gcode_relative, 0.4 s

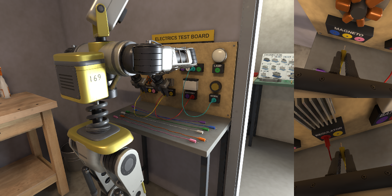R 552 48 123, 57 -3 -82, -5 -100 0, 13. L 551 236 122, 57 3 -82, 5 -100 0, 13. Base. Camera -416 -600 461, 73 62 -29, 63 -77 -5

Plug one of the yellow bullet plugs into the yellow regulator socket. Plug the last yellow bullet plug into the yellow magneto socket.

T1 G91 G1 X11.8 Y0.6 Z-1.6 A-0.3 B-0.3 C0.5 S0.5
T2 G91 G1 X11.9 Y-0.2 Z-1.1 A-0.1 B-0.1 C-1.3 S0.0
